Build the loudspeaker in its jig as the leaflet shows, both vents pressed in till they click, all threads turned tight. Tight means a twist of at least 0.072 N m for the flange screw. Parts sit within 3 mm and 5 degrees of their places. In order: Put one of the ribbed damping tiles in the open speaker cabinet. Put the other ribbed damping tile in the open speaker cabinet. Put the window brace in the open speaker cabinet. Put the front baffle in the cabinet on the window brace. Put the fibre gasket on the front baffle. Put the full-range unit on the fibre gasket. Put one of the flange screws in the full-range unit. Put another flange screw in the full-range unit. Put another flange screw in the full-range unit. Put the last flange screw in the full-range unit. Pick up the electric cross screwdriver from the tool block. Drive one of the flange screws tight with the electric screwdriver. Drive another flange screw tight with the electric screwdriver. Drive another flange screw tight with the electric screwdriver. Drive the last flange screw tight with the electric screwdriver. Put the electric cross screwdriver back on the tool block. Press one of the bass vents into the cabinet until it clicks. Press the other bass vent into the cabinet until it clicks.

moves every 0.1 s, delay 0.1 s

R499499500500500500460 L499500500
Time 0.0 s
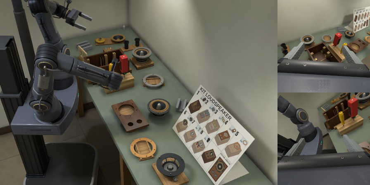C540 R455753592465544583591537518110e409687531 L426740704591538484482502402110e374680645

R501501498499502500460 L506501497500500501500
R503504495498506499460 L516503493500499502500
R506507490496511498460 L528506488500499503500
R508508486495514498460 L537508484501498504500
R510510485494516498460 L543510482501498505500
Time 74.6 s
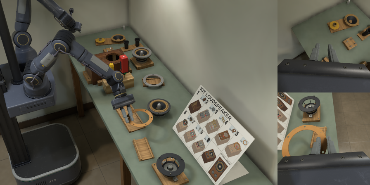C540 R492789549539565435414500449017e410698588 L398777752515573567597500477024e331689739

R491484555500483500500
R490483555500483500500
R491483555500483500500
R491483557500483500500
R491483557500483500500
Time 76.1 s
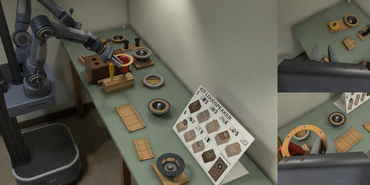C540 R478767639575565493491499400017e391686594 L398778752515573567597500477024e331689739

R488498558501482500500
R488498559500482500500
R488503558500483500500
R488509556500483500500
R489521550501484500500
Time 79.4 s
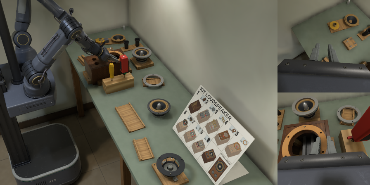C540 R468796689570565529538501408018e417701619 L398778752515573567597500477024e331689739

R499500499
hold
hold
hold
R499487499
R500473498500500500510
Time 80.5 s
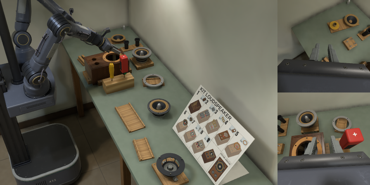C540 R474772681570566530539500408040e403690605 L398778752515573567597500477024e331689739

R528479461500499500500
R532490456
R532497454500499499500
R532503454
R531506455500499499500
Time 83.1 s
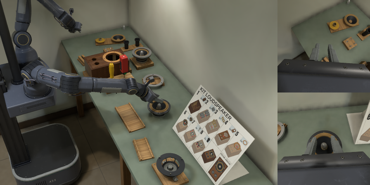C540 R534801599569565533544500410040e422741556 L398777751515573567597500477024e331689739

R499515502
R499522502
R499522502
R498518501
R498517500
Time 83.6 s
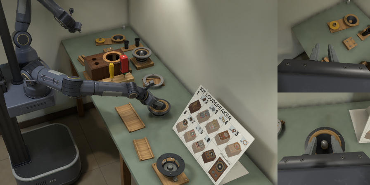C540 R534809600568565534544500410040e424746556 L398777751515573567597500477024e331689739

R499512500
R499505500
hold
hold
R499500501500500500460
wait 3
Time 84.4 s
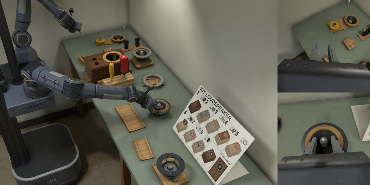C540 R534814600568565534544500410040e424749556 L398777751515573567597500477024e331689739

hold
hold
hold
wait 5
R498497501
R498497502
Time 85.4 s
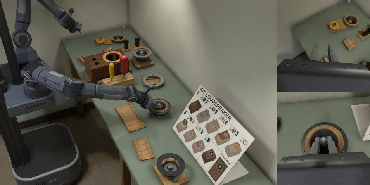C540 R534815600568565534544500410021e424749556 L398777751515573567597500477024e331689739

hold
hold
R499484501
R499469501e496480502
R500450500
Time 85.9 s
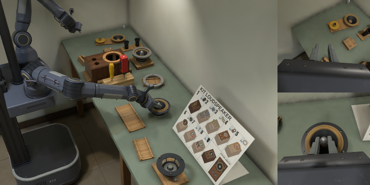C540 R534810600568565534544500410021e424745557 L399777751515573567597500477024e331689739

R497441500
R494439505
R490443512
R483450524
R476460533
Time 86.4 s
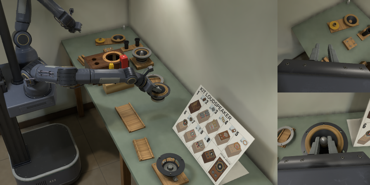C540 R530783605568565534544500410021e418727559 L398777751515573567597500477024e331689739

R472466540
R470470542500499499500
R469472543
R469472542
R469471542
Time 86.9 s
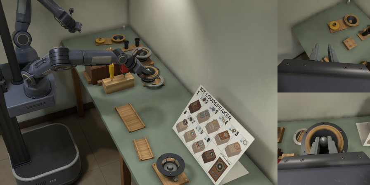C540 R517769624568565534545500411021e411711567 L398777751515573567597500477024e331689739

R469473542
R468473544501499499500
R469475542
R468479543500499500500
R467483545
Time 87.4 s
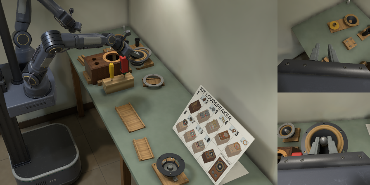C540 R501757647568565535545500411021e403697578 L398777752515573567597500477024e331689739

R466487546
R466491546501499499500
R467495545
R466498547
R466503546
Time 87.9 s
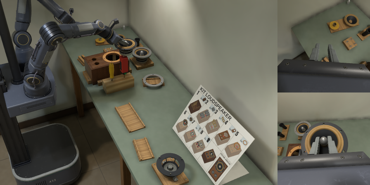C540 R482754673568565535546500411021e401692590 L398777752515573567597500477024e331689739

R466509546501499500500
R470519540
R471527538500499500500
R474532533
R477533529
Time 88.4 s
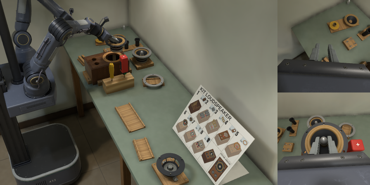C540 R468764694567565536547500412021e408693602 L398778752515573567597500477024e331689739

R481529524
R486519516
R492508507
hold
hold
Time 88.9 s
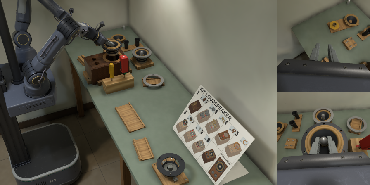C540 R461776703567565536547500412021e415698614 L398778752515573567597500477024e331689739

hold
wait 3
R499498498
hold
hold
hold
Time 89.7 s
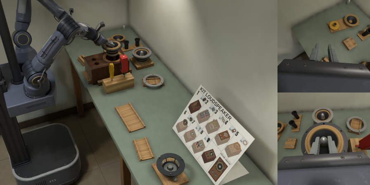C540 R461776703567565536547500412021e415698614 L398778752515573567597500477024e331689739

R499507498
R499517498
R499525498
R499524499
R498523499
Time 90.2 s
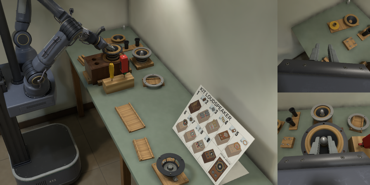C540 R462785703567565536547500412021e418701617 L398778752515573567597500477024e331689739

R498519499
R498511499
hold
hold
hold
hold
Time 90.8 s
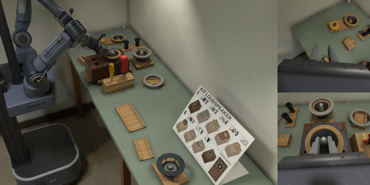C540 R462792702567565536547500412021e422706620 L398778752515573567597500477024e331689739

R499501499
R499506499501500499500
R499507499
R499505499
R499503499
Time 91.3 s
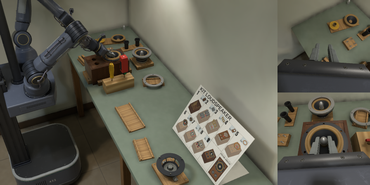C540 R462795703567564536547500412021e423707621 L398778752515573567597500477024e331689739

R498502499
R498500499
hold
hold
R500499499500500500515
hold
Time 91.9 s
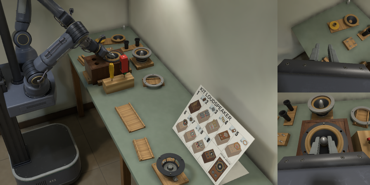C540 R462797703567565536547500412021e424708622 L398778752515573567597500477024e331689739

R499499499
hold
hold
hold
R499498499
R499487499
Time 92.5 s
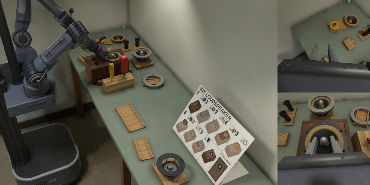C540 R462797702567565536547500412036e424708621 L398778752515573567597500477024e331689739

R499474497
R497464486
R494463473499500501500
R492470459499500502500
R491477450499501503500
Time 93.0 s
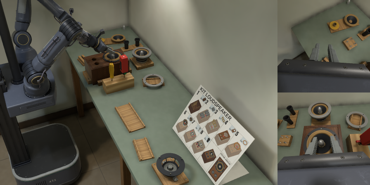C540 R460782695567565536547500412036e413696608 L398778752515573567597500477024e331689739

R490482447498501503500
R490483446498501503500
R489488445498501503500
R490493444498501503500
R490497445498500503500
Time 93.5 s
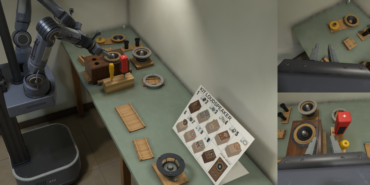C540 R456774670564569533546500411036e394688591 L398778752515573567597500477024e331689739

R490501450499500503500
R492507460499501502500
R495510474
R497508487499500501500
hold
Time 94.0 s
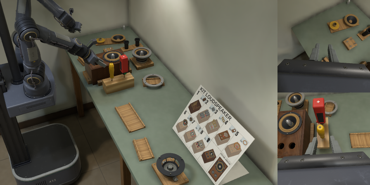C540 R452777646561572531545500411036e374684584 L398778752515573567597500477024e331689739

R499500499
hold
hold
B500500499
B504503491
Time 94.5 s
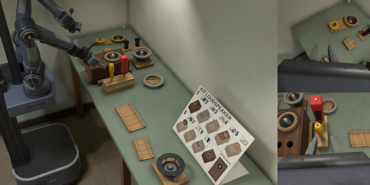C540 R452777645561573531545500411036e374684584 L398778752515573567597500477024e331689739

B510507476
B517512458
B523517444
B527519435
B528520432
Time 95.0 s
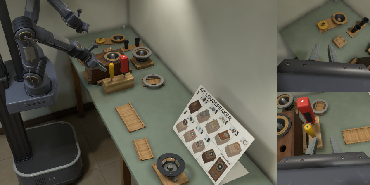C540 R455777635565573521531500405036e369684587 L419778749526573563593500462024e351689747

B527519434
B524517440
B519513453
B512509469
hold
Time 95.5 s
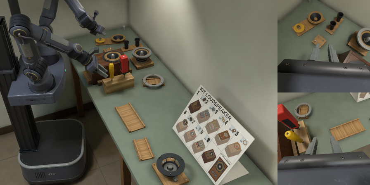C540 R458777623568573509513500401036e364684591 L443778741537573558584500446024e374689752

hold
hold
hold
hold
hold
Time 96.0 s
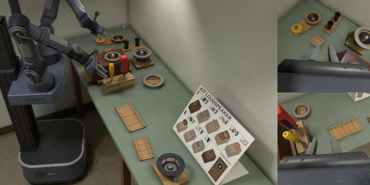C540 R457777622568573508512500401036e363684591 L445778740538573557583500445024e377689752

hold
hold
L499503503497499502500
L500508507493498504500
L500512511489498506500
L500514513486497507500
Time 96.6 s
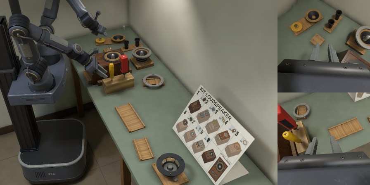C540 R457777622568573508512500401036e363684591 L445780742533578553584500446024e376689754

L499515514485497508500
L500516514485497508500
L500516514485497508500
L500516514485497509500
L500515514485497509500
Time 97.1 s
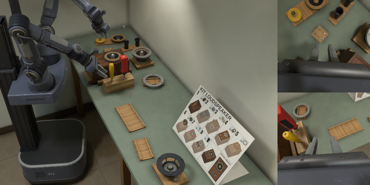C540 R457777622568573508512500401036e363684591 L445788749520592533587499451024e374691758

L500516513485496508500
L500520513484496508500
L500525513485497508500
L500533510489498506500
L499539506494499503500
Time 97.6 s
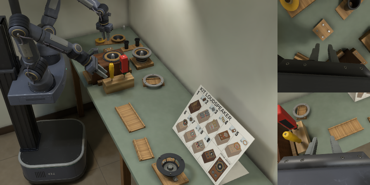C540 R457777622568573508512500401036e363684591 L446798756503600506590500457024e379698767

L499534502
L499524500
L499513499500500500500
hold
hold
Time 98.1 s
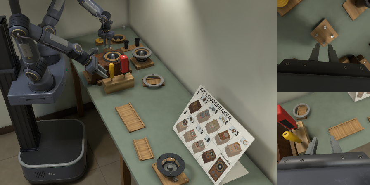C540 R457777622568573508512500401036e363684591 L446814758500600500590500457024e386706772

hold
hold
hold
L499499499
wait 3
L500509500
L500518500
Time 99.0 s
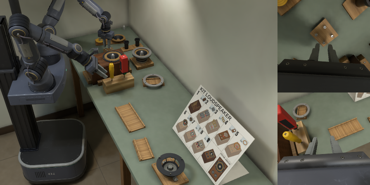C540 R457777622568573508512500401036e363684591 L446814758500600500591500457024e387707772

L499519500
L499512500
L499506499
hold
hold
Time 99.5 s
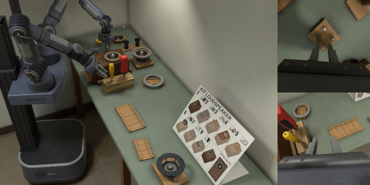C540 R457777622568573508512500401036e363684591 L446821757500600500590500457024e390710773

L499499500500500500476
hold
hold
hold
hold
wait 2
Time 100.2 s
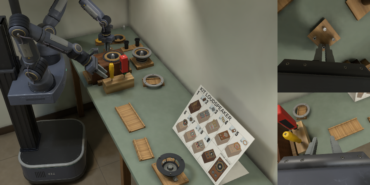C540 R457777622568573508512500401036e363684591 L446821758500600500590500457008e390710773

hold
L499486500
L499471500
L499456499
L500448497500499500500
L504447487500497500500
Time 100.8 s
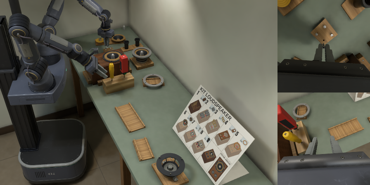C540 R457777622568573508512500401036e363684591 L446808757500600500591500458008e385705771

L508453476500494500500
L513466463500491500500
L517477453500489500500e517500488
L519485447500488500500
L519488449500487500500
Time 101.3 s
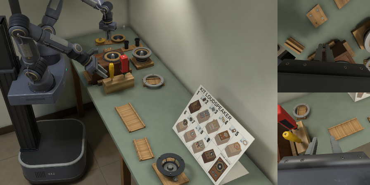C540 R457777622568573508512500401036e363684591 L453788737500600501596500474008e386699763

L519491448500487500500
L517497453500488500500
L512506467500492499500
L506512482499496499500
L502510493
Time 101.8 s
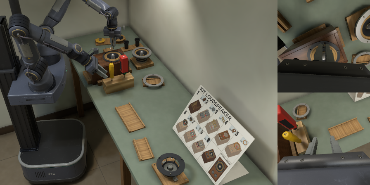C540 R457777622568573508512500401036e363684591 L461789717500600501600500491008e398702754

L500504499500499500500
L499500500
hold
hold
L499501501500500498500
L500502502500500497500
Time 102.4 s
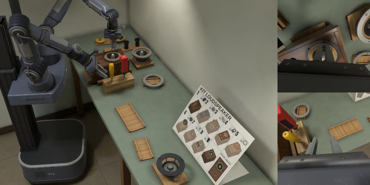C540 R457777622568573508512500401036e363684591 L461790716500600501600500492008e399702754

L500503502
L500505501500500499500
L499507500
L499508500
L499508500
